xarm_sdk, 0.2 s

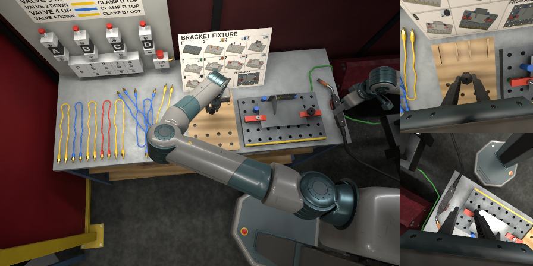R 518 25 178, 0 -1 -100, -67 75 0, 46. L 425 569 83, 1 0 -100, 35 -94 0, 34. Base. Camera -41 532 1199, 29 6 -96, 24 -97 2
right.set_servo_cartesian([517.6, 25.1, 178.5, -179.7, -0.5, -138.2])
right.set_gripper_position(306)
left.set_servo_cartesian([425.5, 569.4, 82.9, 179.9, -0.3, 20.5])
left.set_gripper_position(228)
base.move(0.0, 0.0, 0.0)

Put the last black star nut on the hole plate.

right.set_servo_cartesian([527.3, 88.0, 155.5, -179.9, 0.1, -131.2])
left.set_servo_cartesian([429.4, 533.1, 111.5, 179.9, -0.2, 33.5])
left.set_gripper_position(1)
base.move(0.0, 0.1, 0.0)
